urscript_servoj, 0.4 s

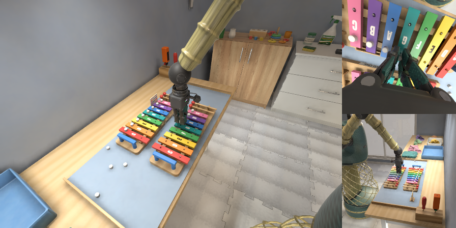R joints 133 13 19 111 -44 -34 36, 693 -151 87, 0 0 -100, -13 99 0, 9. Torso joints 593. Base. Camera 371 293 581, 50 -58 -64, -78 -62 -5
servoj([2.3227, 0.2319, 0.3365, 1.9293, -0.7724, -0.5971, 0.6242])
rq_move(235)
set_torso([0.593])
set_base([0.000, 0.000, 0.0000])

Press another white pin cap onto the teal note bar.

servoj([2.3145, 0.2248, 0.3330, 1.9301, -0.7743, -0.5850, 0.6289])
rq_move(255)
set_base([0.000, 0.000, 0.0002])
